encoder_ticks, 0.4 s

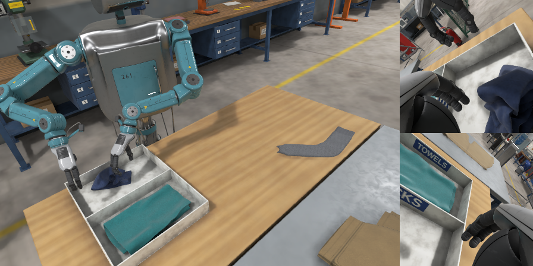R joints 27 69 -41 118 38 -58 49, 449 -342 931, 0 0 -100, 100 0 0, 59, tips 15 10 125, 21 84 126, 4 84 125. L joints 62 -3 -90 83 31 -61 47, 398 -170 889, 0 0 -100, -67 74 0, 75, tips 15 -2 125, 21 -92 125, 4 -92 125. Torso joints 369. Base. Camera 1301 -170 1594, -77 29 -57, 41 91 -8
2357,2835,1585,3391,2481,1387,2606,59,15,10,125,21,84,126,4,84,125,2750,2010,1029,2997,2403,1355,2578,75,15,-2,125,21,-92,125,4,-92,125,369,0,0,2048

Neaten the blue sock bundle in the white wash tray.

2357,2835,1585,3391,2481,1387,2606,60,15,9,125,21,84,126,4,84,125,2693,1958,1041,2977,2263,1223,2774,85,15,3,125,21,-97,125,4,-97,125,369,0,0,2048
